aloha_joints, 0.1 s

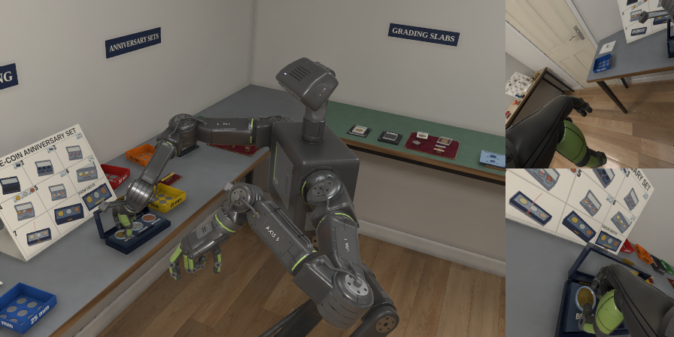R joints 89 17 -107 80 -116 97 -49, 557 -149 34, 1 0 -100, 40 -92 1, 15, tips 17 26 106, 17 69 107, 6 43 74, -10 40 66, -21 39 60. L joints 59 76 -38 138 70 -90 55, 382 281 202, -1 0 -100, -100 0 1, 77, tips 15 -1 125, 24 -93 125, 6 -93 125, -10 -40 66, -22 -39 60. Torso joints 419. Base. Camera 517 1209 944, -23 -86 -45, -97 23 6
[1.028, 1.322, -0.656, 2.404, 1.226, -1.572, 0.957, 0.80, 0.015, -0.001, 0.125, 0.024, -0.093, 0.125, 0.006, -0.093, 0.125, -0.010, -0.040, 0.066, -0.022, -0.039, 0.060, 1.556, 0.305, -1.874, 1.388, -2.030, 1.688, -0.849, 0.16, 0.017, 0.026, 0.106, 0.017, 0.069, 0.107, 0.006, 0.043, 0.074, -0.010, 0.040, 0.066, -0.021, 0.039, 0.060, 0.419, 0.000, 0.000, 0.000]

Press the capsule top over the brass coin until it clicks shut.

[1.027, 1.322, -0.656, 2.404, 1.226, -1.572, 0.957, 0.79, 0.015, -0.001, 0.125, 0.024, -0.092, 0.125, 0.006, -0.093, 0.126, -0.010, -0.040, 0.066, -0.022, -0.039, 0.059, 1.550, 0.301, -1.876, 1.382, -2.034, 1.683, -0.846, 0.16, 0.017, 0.026, 0.106, 0.017, 0.069, 0.107, 0.006, 0.043, 0.074, -0.010, 0.040, 0.066, -0.021, 0.039, 0.059, 0.419, 0.000, 0.000, 0.000]
